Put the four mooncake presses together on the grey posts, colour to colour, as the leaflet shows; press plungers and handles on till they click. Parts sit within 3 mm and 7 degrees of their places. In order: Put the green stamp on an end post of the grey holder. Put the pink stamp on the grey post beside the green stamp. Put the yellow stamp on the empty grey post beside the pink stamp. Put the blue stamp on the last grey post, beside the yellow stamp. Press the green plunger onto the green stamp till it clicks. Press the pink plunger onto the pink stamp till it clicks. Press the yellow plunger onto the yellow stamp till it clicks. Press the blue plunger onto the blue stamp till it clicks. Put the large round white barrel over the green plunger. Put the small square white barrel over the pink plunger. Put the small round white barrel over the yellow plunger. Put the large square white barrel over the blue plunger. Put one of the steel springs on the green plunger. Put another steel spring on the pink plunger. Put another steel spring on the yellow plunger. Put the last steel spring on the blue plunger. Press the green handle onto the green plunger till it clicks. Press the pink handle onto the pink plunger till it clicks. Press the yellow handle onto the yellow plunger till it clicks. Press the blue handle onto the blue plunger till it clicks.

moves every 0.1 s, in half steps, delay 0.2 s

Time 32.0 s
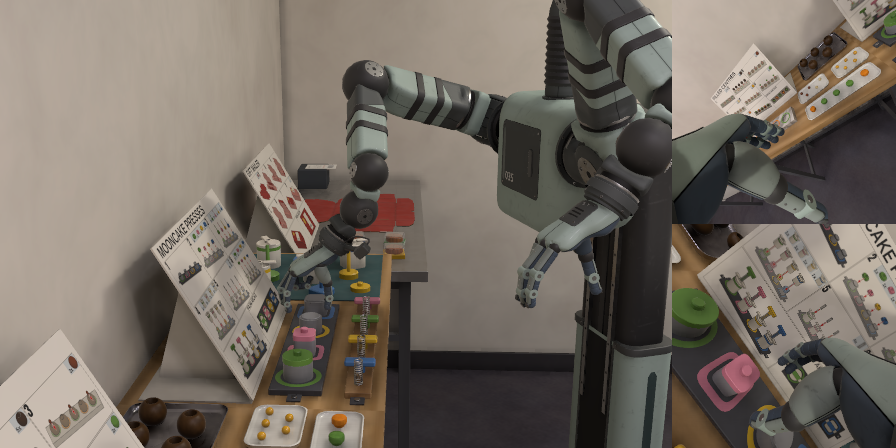C515 R485634608499600500401499487058t512504605i520575606m505575605r492534556e514537660 L567587490499600500597500524080t513510603i518411604m503411605r489410602e586497539

R522492565500462500500e507496610
R523492566500462500500
R523494566500462500500
R523496566499462498500
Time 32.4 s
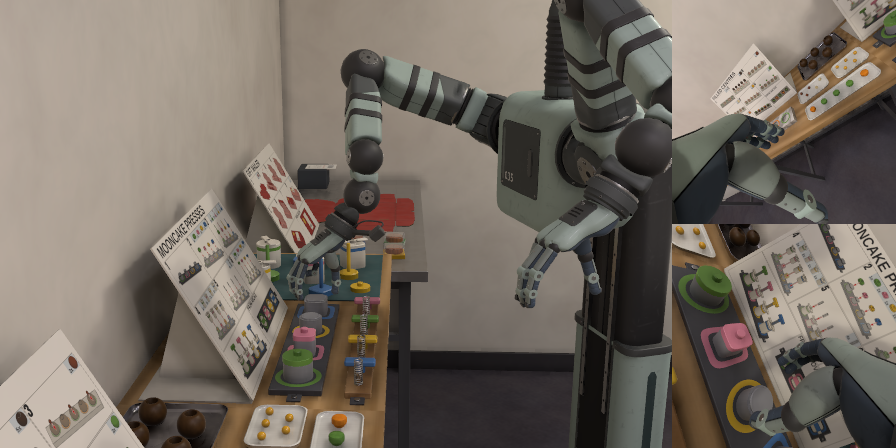C515 R489633622499600500408499461058t512504605i520575606m505575605r492534556e515535683 L567588490499600500597500524080t513510603i518411604m503411605r489410602e586497539

R522498565500462500500
R522498565500462500500
R523500563502460499500
R523500563502460499500
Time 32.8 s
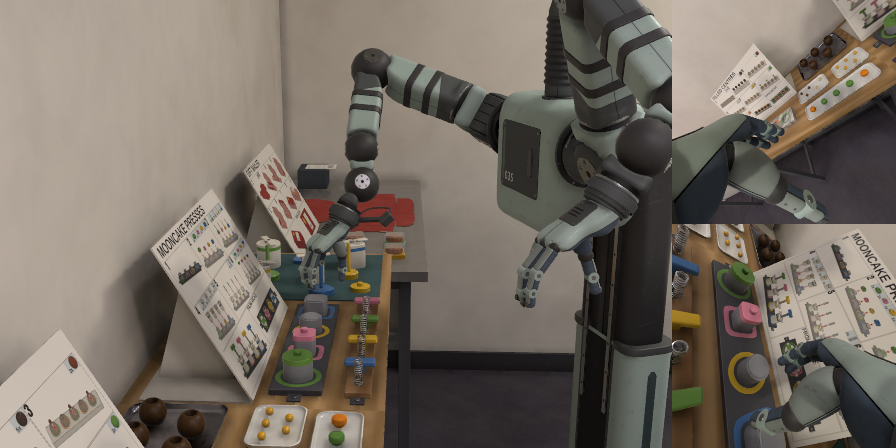C515 R494632635499600500422499438058t512504605i520575606m505575605r492534556e523538706 L567587490499600500597500524080t513510603i518411604m503411605r489410602e586497539

R523504563500462500500e559530581
R522506565500462500500
R523510566500462500500
R522514565500460500500
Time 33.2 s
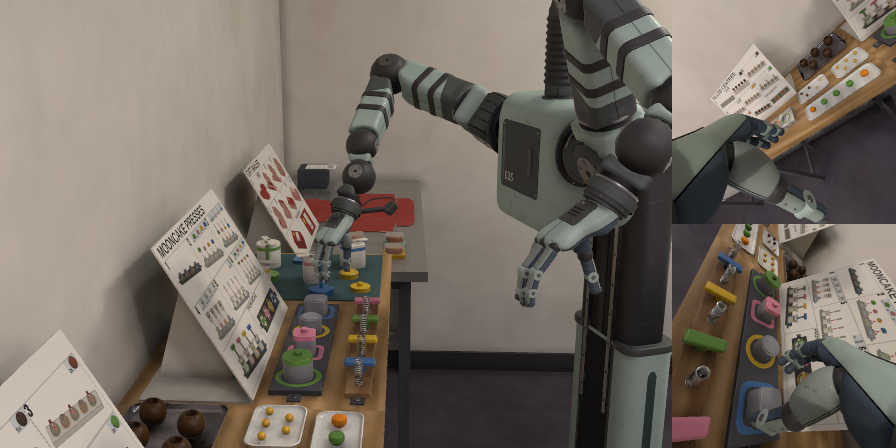C515 R498633648499600500442499419058t512504605i520575606m505575605r492534556e535544723 L567587490499600500597500524080t513510603i518411604m503411605r489410602e586497539

R523518563500460500500
R523520563500462500500
R523520563503462500500
R523522563503462500500
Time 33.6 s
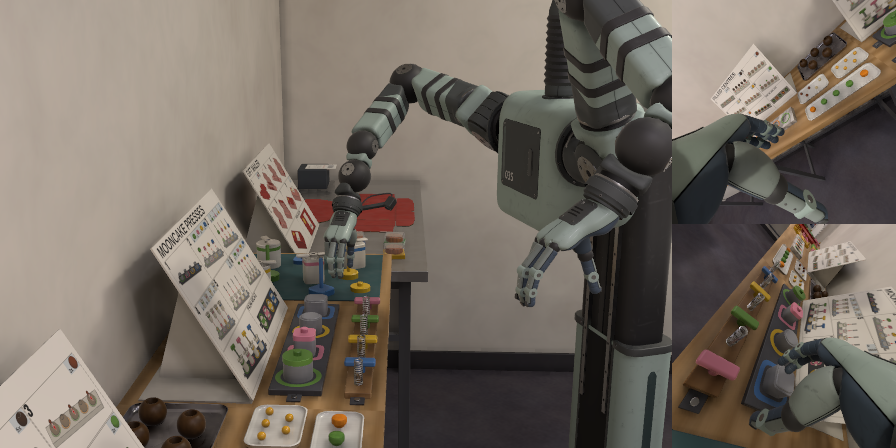C515 R503636662499600499467499406058t512504605i520575606m505575605r492534556e546550732 L567587490499600500597500524080t513510603i518411604m503411605r489410602e586497539

R523522563500462500500e519514513
R522524562500464500500e512512508
R521524558500466500500
R518524550503470500500
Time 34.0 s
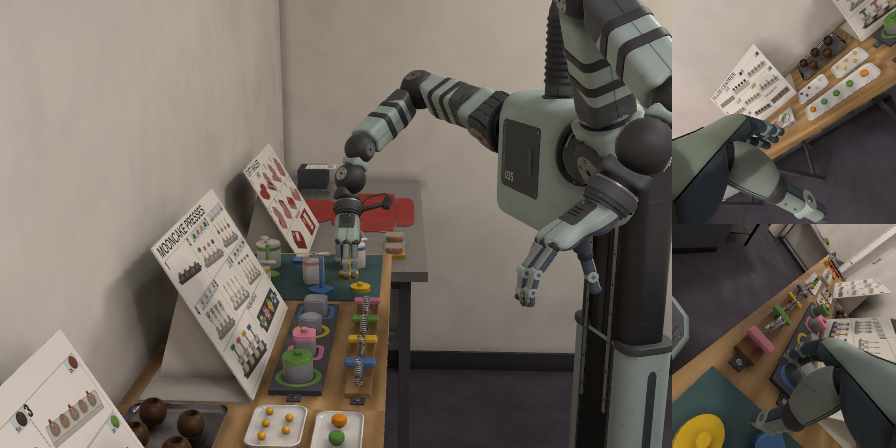C515 R507641675499600499493499400058t512504605i520575606m505575605r492534556e550553735 L567587490499600500597500524080t513510603i518411604m503411605r489410602e586497539

R514520540503476500500
R513514528502482499500
R511510520500488500500
R506504511
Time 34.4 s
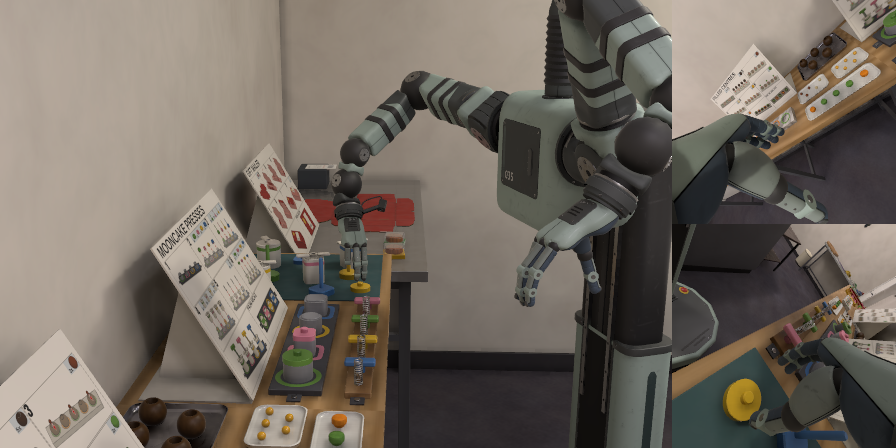C515 R510646685500600500515500401058t512504605i520575606m505575605r492534556e548552734 L567587490500600500597500524080t513510603i518411604m503411605r489410602e586497539

hold
hold
hold
R502510499
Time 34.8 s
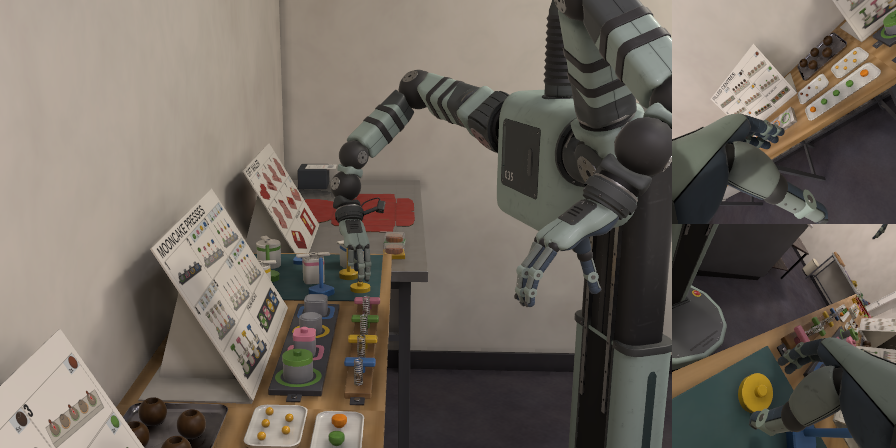C515 R511647686499600500517500401058t512504605i520575606m505575605r492534556e548551734 L567587490499600500597500524080t513510603i518411604m503411605r489410602e586497539

R503522500
R503530500
R503530500
R503526500500500500500
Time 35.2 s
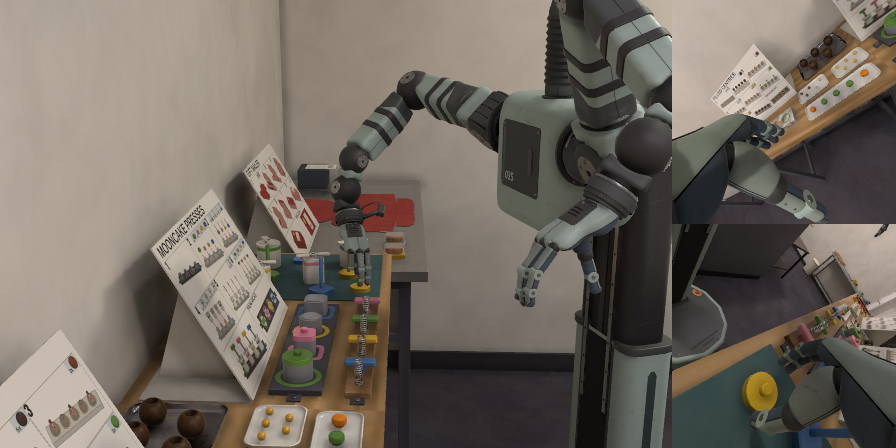C515 R511651686500600500517500401058t512504605i520575606m505575605r492534556e546552733 L567587490499600500597500524080t513510603i518411604m503411605r489410602e586497539

R503518500
R502508499
hold
Rm500501500
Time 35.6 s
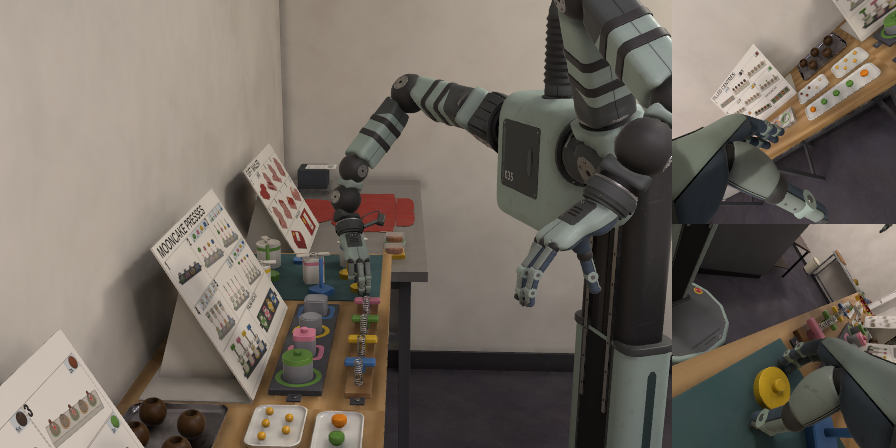C515 R511655686500600500517500401058t512504605i520575606m505574605r492534556e543553731 L567587490500600500597500524080t513510603i518411604m503411605r489410602e586497539

Rm500498500
Rt500504500i500496500m500495500
hold
Ri500496500
Rt500504500i500496500m500495500
Ri500496500m500495500
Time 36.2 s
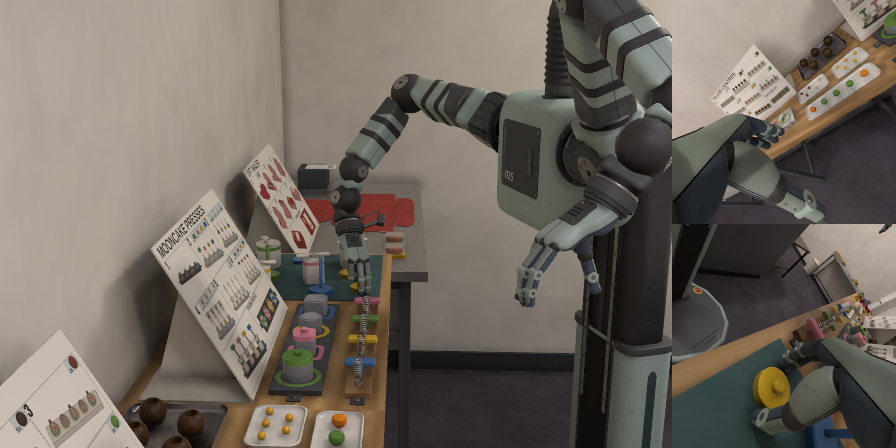C515 R511655686500600500517500401052t512506605i520572606m505571605r492534556e543554731 L567587490499600500597500524080t513510603i518411604m503411605r489410602e586497539

Rt500504500i500496500m500495500
Rt500504500i500496500m500495500
Rt500504500i500495500m500495500
Rt500504500m500495500
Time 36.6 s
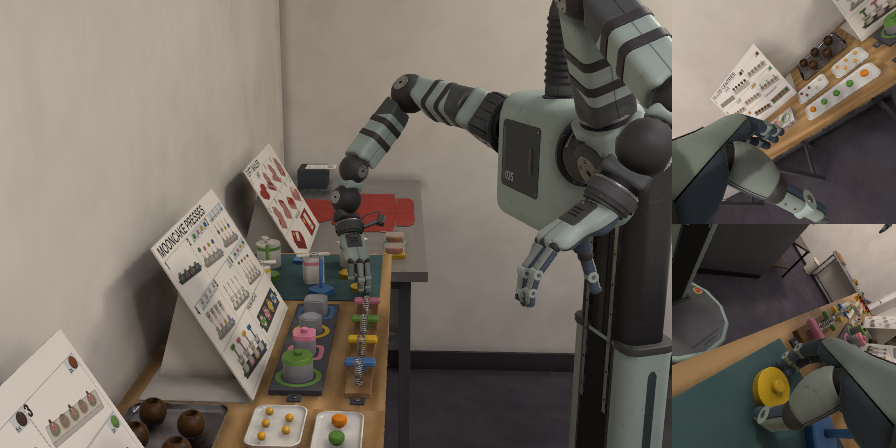C515 R511655686500600500517500401046t512509605i520569606m505567605r492534556e543553731 L567587490499600500597500524080t513510603i518411604m503411605r489410602e586497539

Rt500504500i500495500m500495500
Rt500499500i500494500m501500500
Ri500494500
Ri500493500
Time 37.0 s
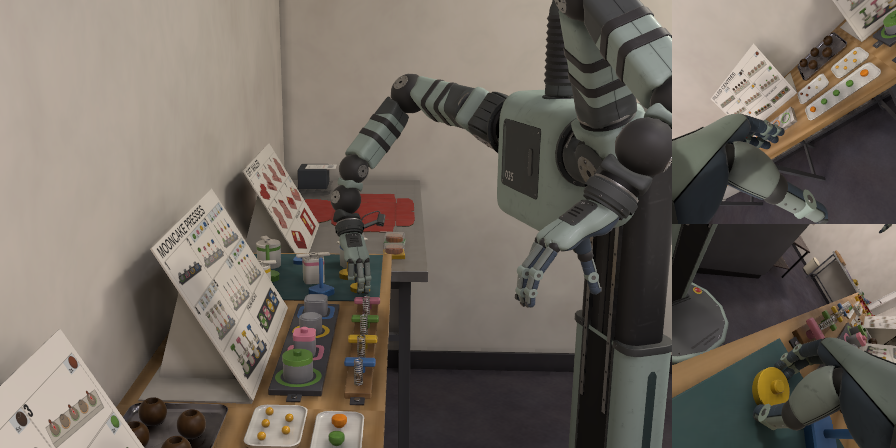C515 R511655686500600500517500401041t512510605i520564606m505564606r492534556e543553731 L567587490499600500597500524080t513510603i518411604m503411605r489410602e586497539

Rm499500500
Ri499492499m499500500
Rt501506500i499495499m499497500
Rt501513498i499493498m500494498r500500498
Rt502520497i499490498m500492498
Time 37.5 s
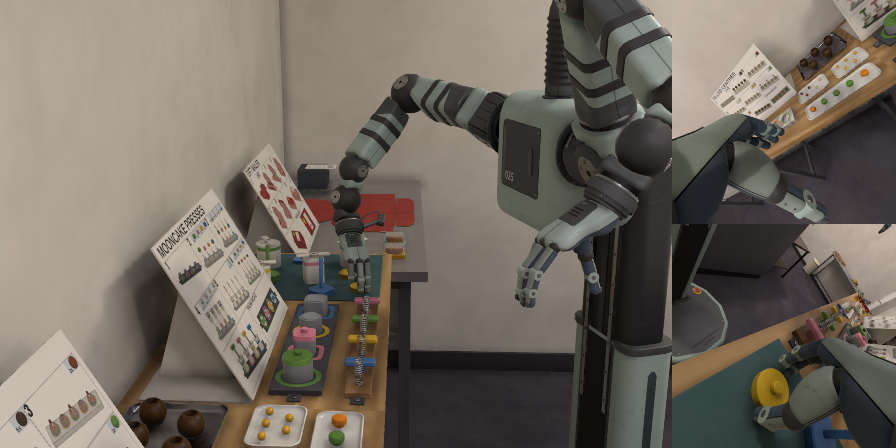C515 R511655686500600500517500401042t512508605i520562606m505565605r492534556e543553731 L567587490499600500597500524080t513510603i518411604m503411605r489410602e586497539

Ri499489497r500500497
R503498503t501518497i499487497m500491498
R502486499r500500498
R498468488i498488498r500500498
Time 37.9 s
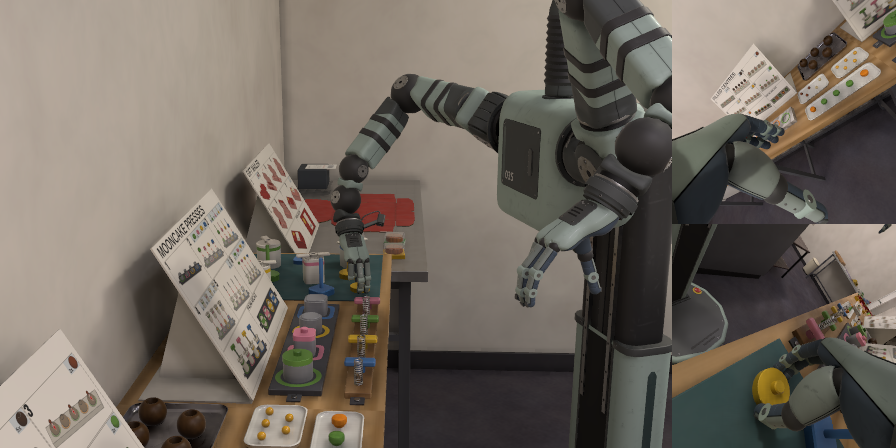C515 R511655686500600500517500401038t513511604i521561605m505563605r492534553e543553731 L567587490499600500597500524080t513510603i518411604m503411605r489410602e586497539

R490450469i498489498r500500498
R481442451
R471444430r500500498
R467452416
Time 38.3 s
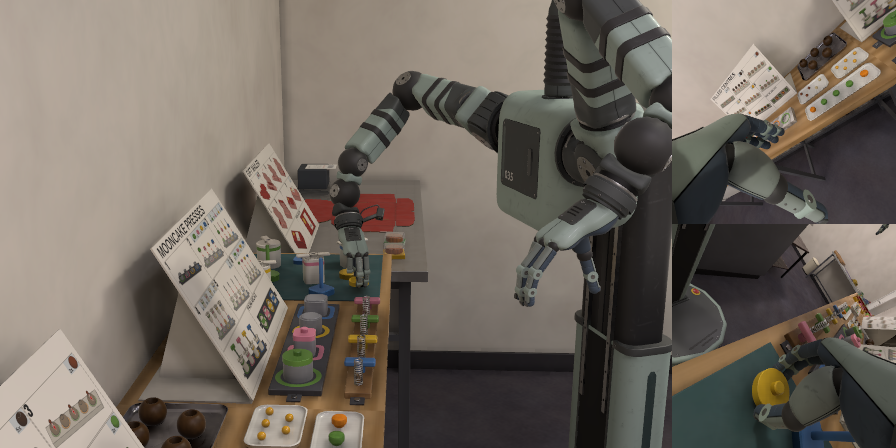C515 R509648682500600500517500401038t512511604i521561606m505562605r492534551e544550731 L567587490499600500597500524080t513510603i518411604m503411605r489410602e586497539

R464458408
R464462405r500501498e448482449
R463470404
R463478404
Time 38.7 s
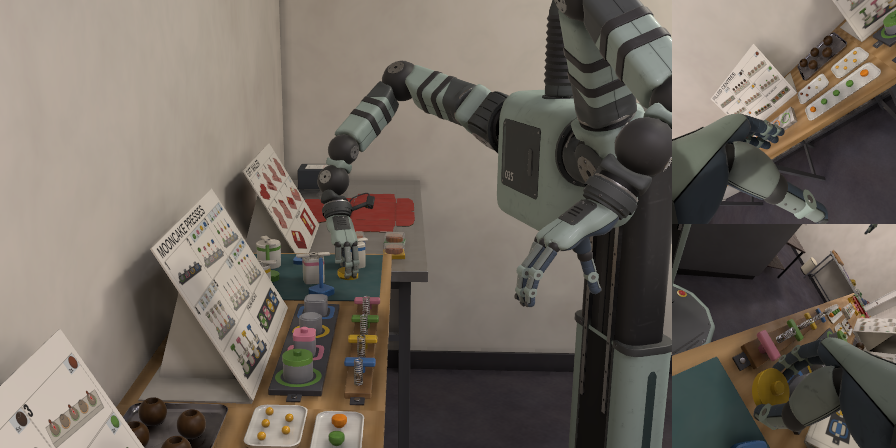C515 R502638665500600501517501401038t512511604i521561606m505562605r492534549e534544722 L567587490500600500597500524080t513510603i518411604m503411605r489410602e586497539

R460488404
R460498404r500501499
R461508405
R466514414
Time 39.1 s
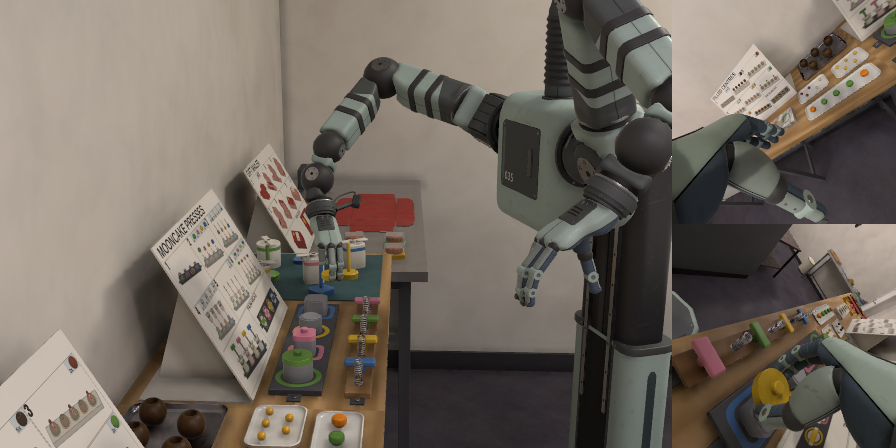C515 R493635644500600500517500401038t512511604i521561606m505562605r492535547e522543707 L567587490499600500597500524080t513510603i518411604m503411605r489410602e586497539

R473520429
R481522446
R488522463
R492518478
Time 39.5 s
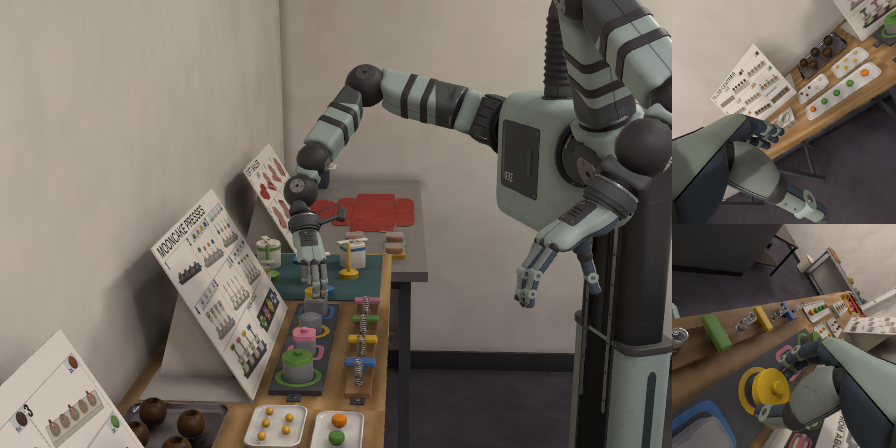C515 R487638627500600500517500401038t512511604i521561606m505562605r492536546e515547693 L567588490500600500597500524080t513510603i518411604m503411605r489410602e586497539

R495510491
R499502498
hold
hold
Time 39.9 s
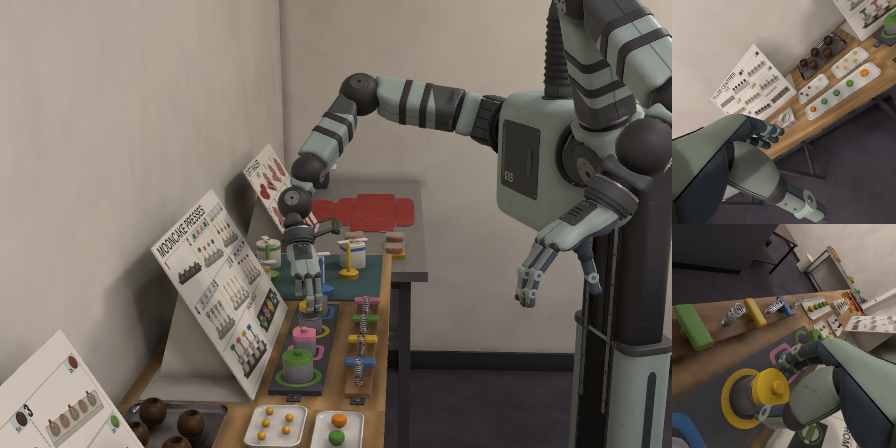C515 R485641623500600500517500401038t512511604i521561606m505562605r492536546e513549689 L567587490499600500597500524080t513510603i518411604m503411605r489410602e586497539

hold
hold
R501500504
R501500507
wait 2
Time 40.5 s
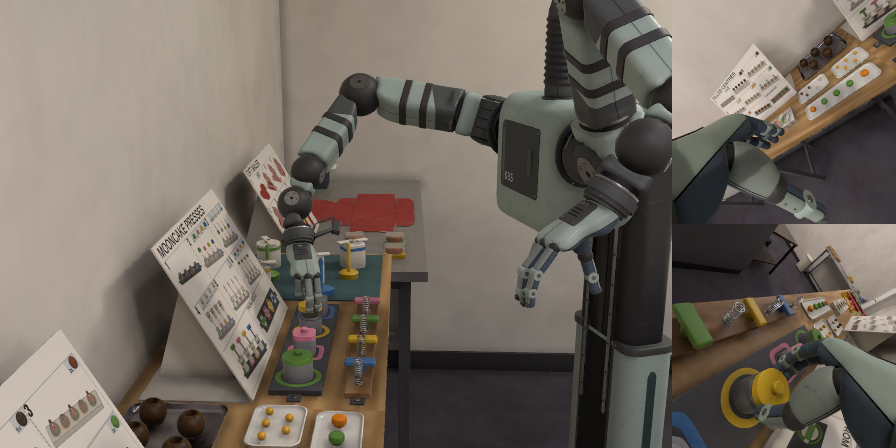C515 R485642623499600500517500401038t512511604i521561606m505562605r492536546e513549690 L567587490499600500597500524080t513510603i518411604m503411605r489410602e586497539

hold
R503502495498500501500
R504504492497500500500
R503508495
R502508499
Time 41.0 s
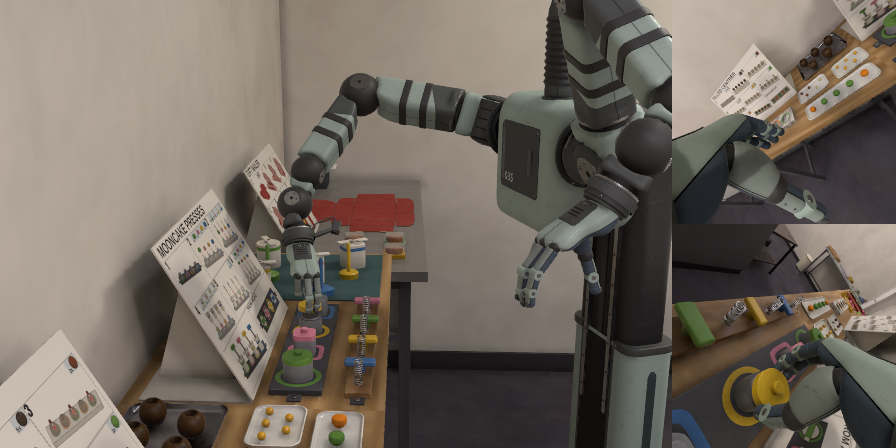C515 R485642623499600499517500401038t512511604i521561606m505562605r492536546e513550690 L567587490499600500597500524080t513510603i518411604m503411605r489410602e586497539

R501510502
R501510502
R501510502
R503510500
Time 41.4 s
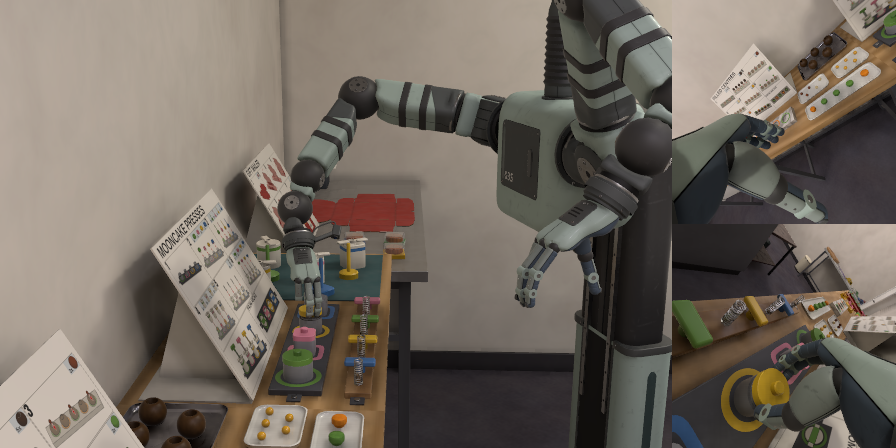C515 R485644622500600499517499401038t512511604i521561606m505562605r492536546e512551689 L567587490499600500597500524080t513510603i518411604m503411605r489410602e586497539

hold
R501502502
R503502503
hold
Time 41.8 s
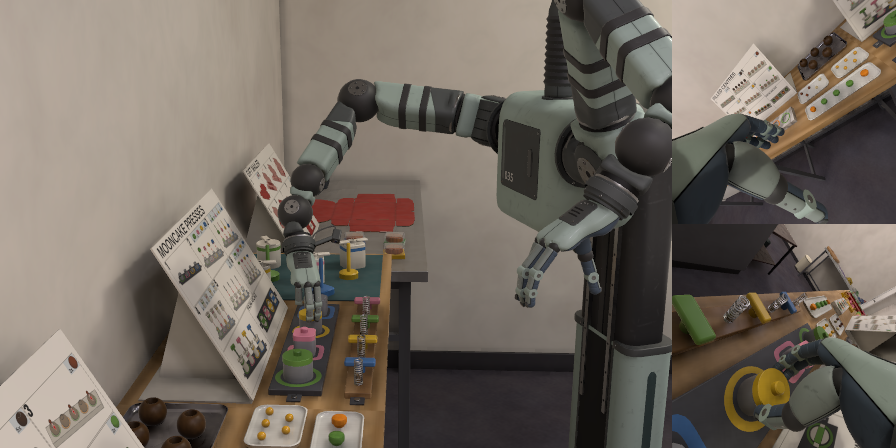C515 R485645622500600499517499401038t512511604i521561606m505562605r492536546e512552689 L567587490499600500597501524080t513510603i518411604m503411605r489410602e586497539

Rt501514498i499492498m500494498
Rt500505500i500497500m500498500
Rt500499500i500501500m500501500
hold
Ri500501500m500501500
R501500502t500499500i500501500m500501500
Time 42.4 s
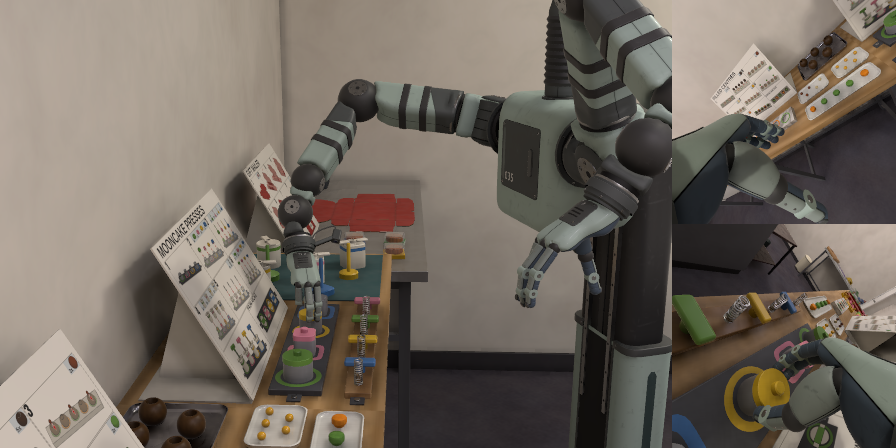C515 R485646622500600499517499401041t512509604i521562606m505563605r492536546e512552689 L567588490499600500597500524080t513510603i518411604m503411605r489410602e586497539

Rt500497500i500503500m500503500
Rt500494500i500508500m500508500r500499503
Rt501492500i499512499m500510500r500499504
Rt501492500i499512499m500511500r500499504
Rt500496500m500507500r500499505
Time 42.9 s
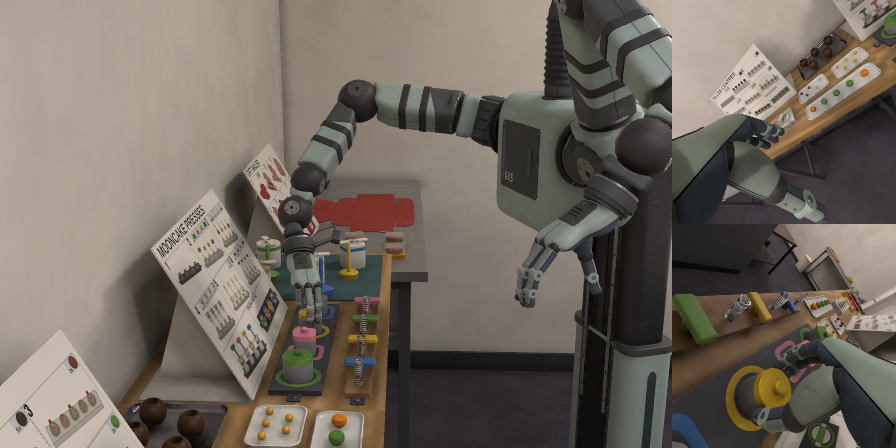C515 R485646622500600499517499401051t512505604i521568606m505569605r492535548e512552689 L567587490499600500597500524080t513510603i518411604m503411605r489410602e586497539

Rt500499500r500499504
R501496502t500502500r500499504
R501480504500502500500e503496510
R502462509500504500500i500498500m500498500
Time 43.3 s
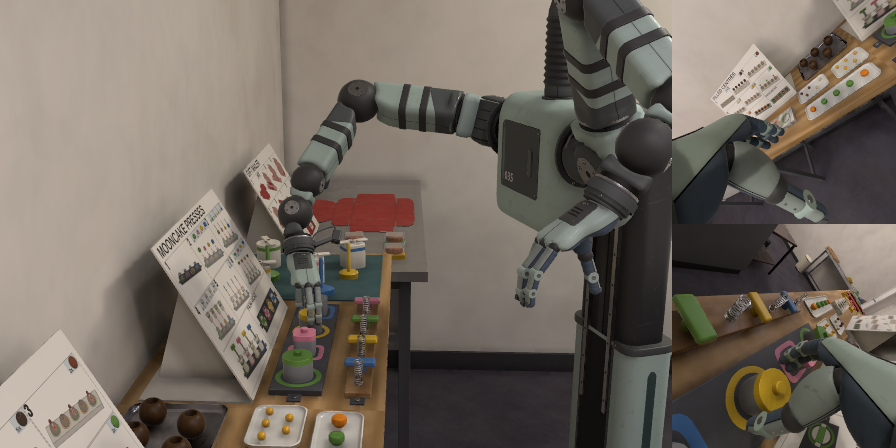C515 R485646622500600499517499401066t513499604i520578605m505578605r492534554e512552689 L567587490499600500597500524080t513510603i518411604m503411605r489410602e586497539

R501448523500510500500t500503500i500497500
R500444538500518500500t500509501i500495501m500496500r500500499
R498450558500528500500t500501500i500500501m500499500r499500500
R497462572500534500500i500501500m500501500
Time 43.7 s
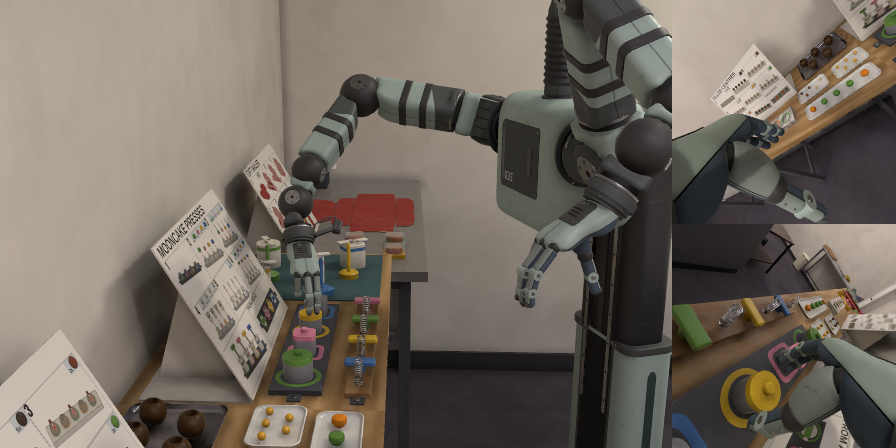C515 R484638625500600499512499401061t513502605i520575605m505576605r492534555e516547696 L567588490499600500597500524080t513510603i518411604m503411605r489410602e586497539

R496470578500536500500r500500501
R495476579500536500500
R495478579500538500500
R496480581500538500500
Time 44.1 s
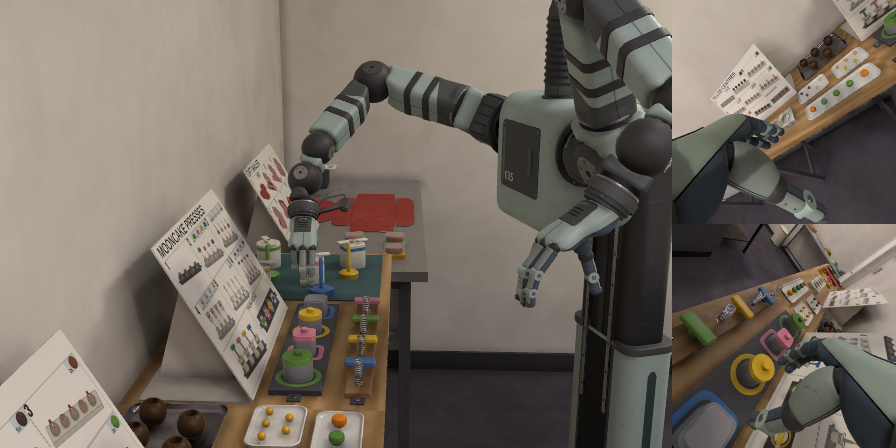C515 R484630640499600499488499401060t513503605i520575605m505576605r491534556e525543711 L567587490499600500597500524080t513510603i518411604m503411605r489410602e586497539

R498478579502538499500e553514562
R498478579502538499500e555518558
R496482581500538500500e556520552
R496484581501536502500
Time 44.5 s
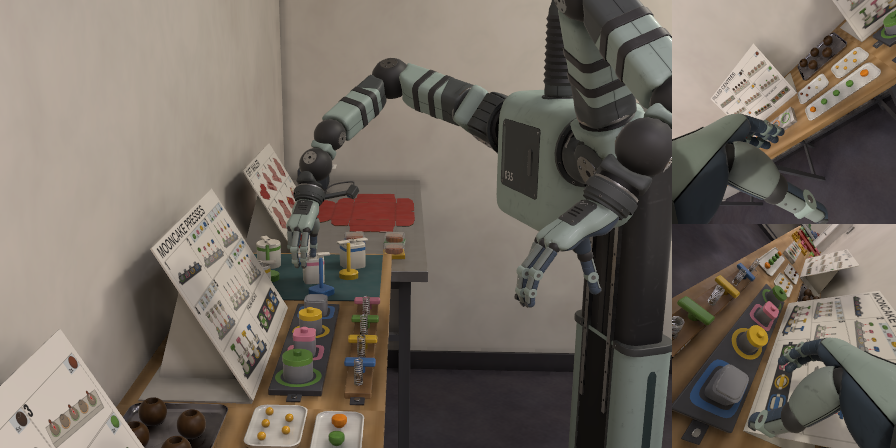C515 R482626656499600499461499408061t513502604i520576605m505576605r492534556e536545724 L567587490499600500597500524080t513510603i518411604m503411605r489410602e586497539

R498488579502538499500
R496492578502538499500
R496498578500538500500
R496504578501536502500
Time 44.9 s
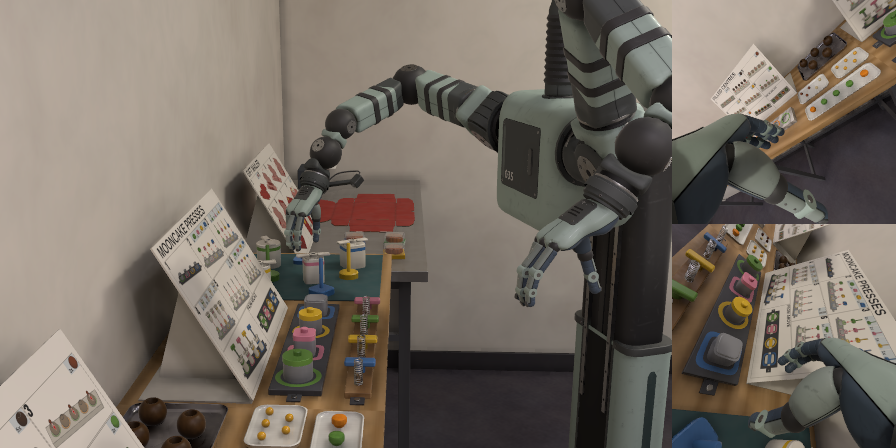C515 R481623673500600499437499422061t513502604i520576605m505576605r492534556e548551734 L567587490499600500597500524080t513510603i518411604m503411605r489410602e586497539

R499510578502538499500
R498512579502538499500
R496514578500538500500
R498516579501538502500
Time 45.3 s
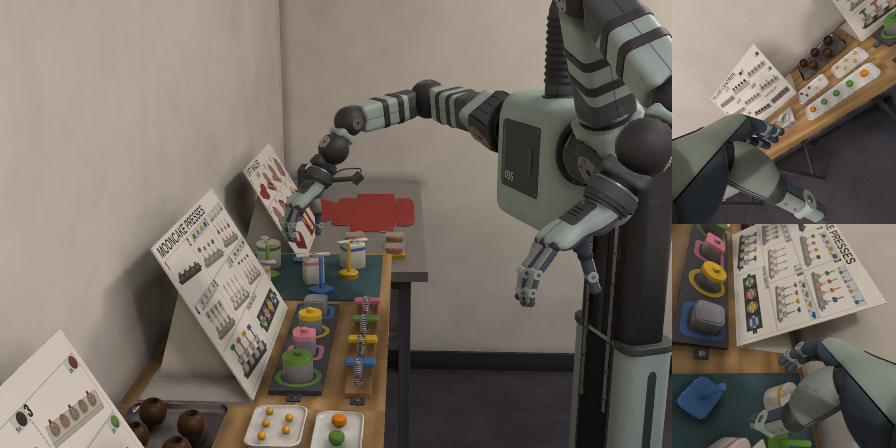C515 R480625689500600499419499442061t513502604i520576605m505576605r492534556e558562739 L567587490499600500597500524080t513510603i518411604m503411605r489410602e586497539

R498516579503538500500
R498516577502538499500
R498518577500538500500
R496520578500538500500
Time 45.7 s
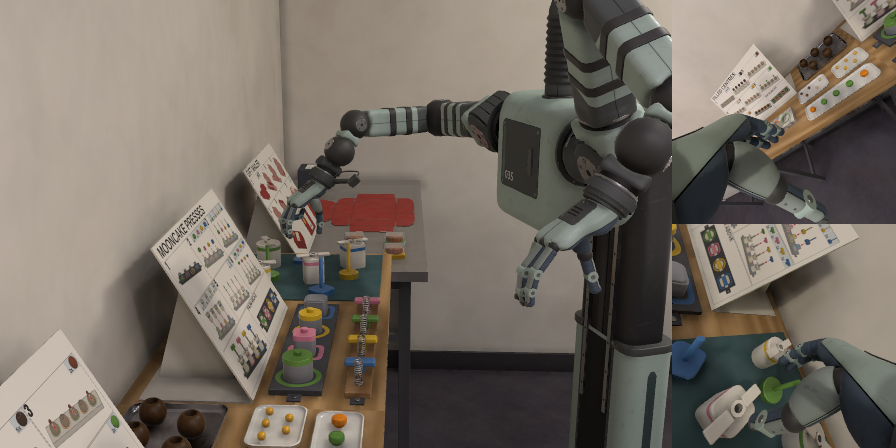C515 R479628706500600500406500466061t513502604i520576605m505576605r492534556e565571741 L567587490499600500597500524080t513510603i518411604m503411605r489410602e586497539

R496520578500538500500
R498518577501536502500
R498522574503536500500
R499526571502534499500
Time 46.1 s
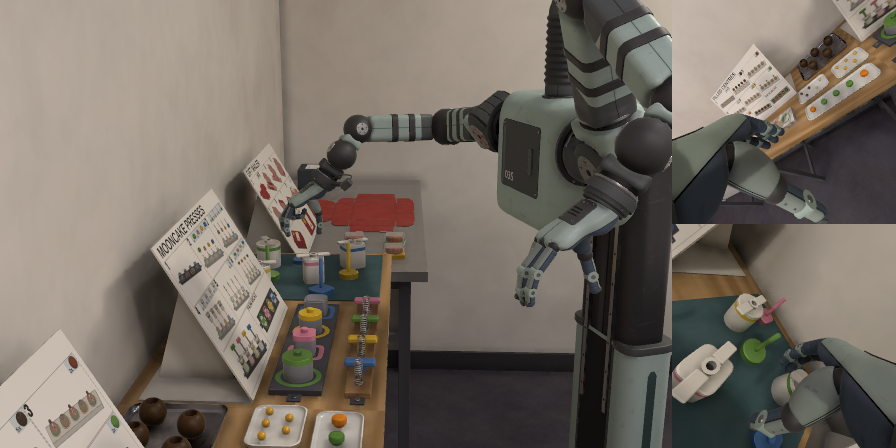C515 R478633722500600499400500492061t513502604i520576605m505576605r492534556e568576741 L567587490500600500597500524080t513510603i518411604m503411605r489410602e586497539

R497530559500528500500e499508498
R500534547501524502500
R500532531501516502500
R501524520500510500500
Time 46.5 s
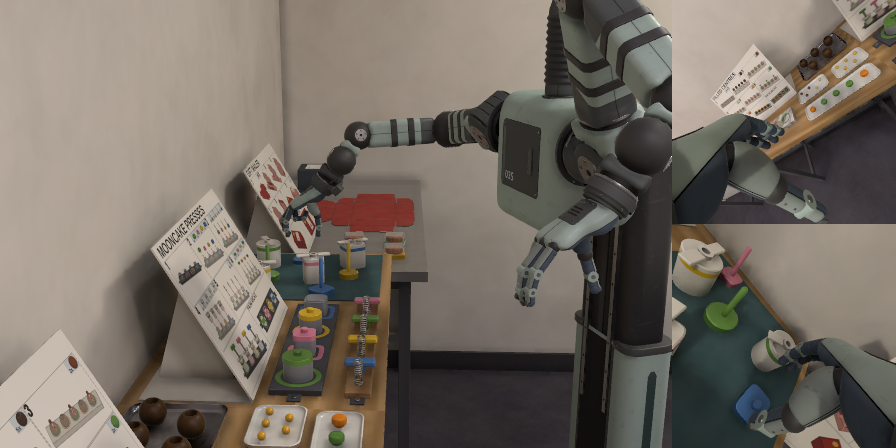C515 R478639736500600499401500515061t513502604i520576605m505576605r492534556e569578741 L567587490500600500597500524080t513510603i518411604m503411605r489410602e586497539

R500512510500506500500
R501502502
hold
hold
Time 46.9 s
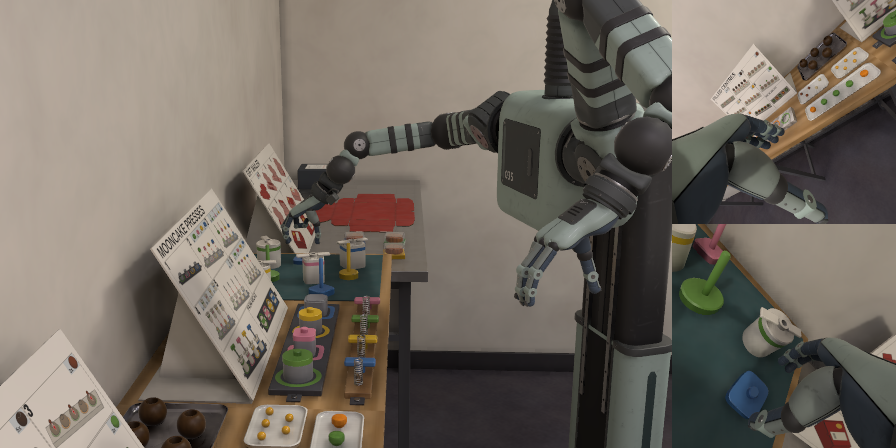C515 R477644740500600500402500522061t513502604i520576605m505576605r492534556e568577740 L567587490500600500597500524080t513510603i518411604m503411605r489410602e586497539

hold
hold
R503498497
R505498496
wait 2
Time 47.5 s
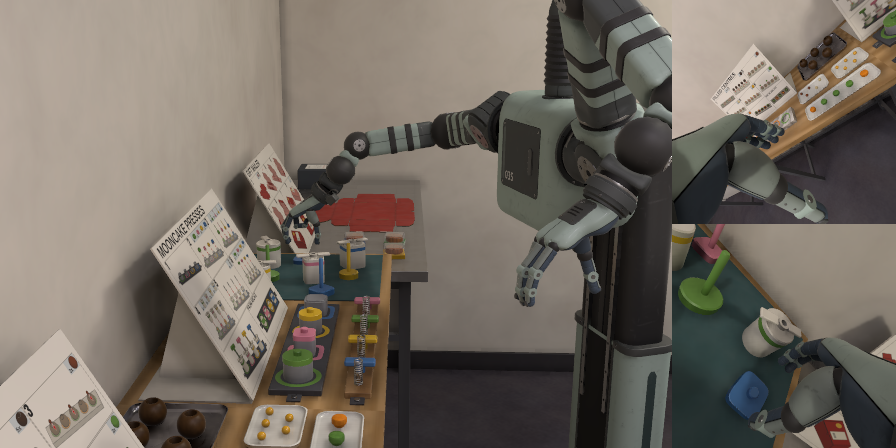C515 R477644739500600500402500522061t513502604i520576605m505576605r492534556e568577740 L567587490500600500597500524080t513510603i518411604m503411605r489410602e586497539

hold
R502512499500498500500
R502528499
R502542499501498502500
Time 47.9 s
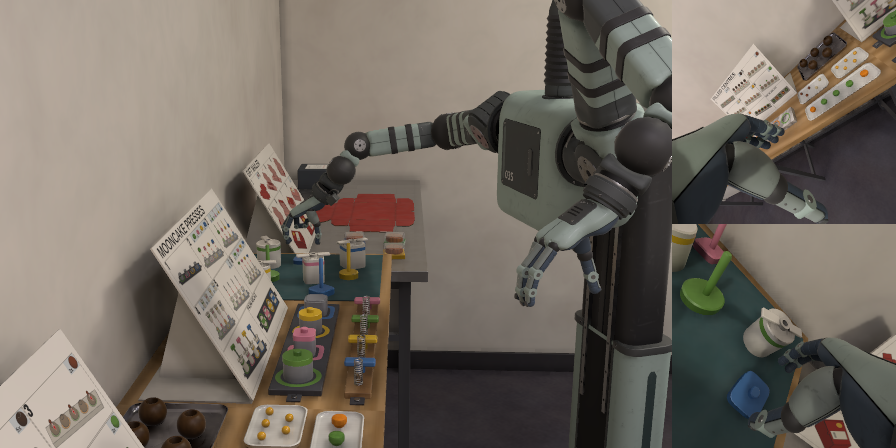C515 R477645739500600500402500522061t513502604i520576605m505576605r492534556e568577740 L567587490499600500597500524080t513510603i518411604m503411605r489410602e586497539

R502546496501498502500
R503538497
R503524500
R503512500
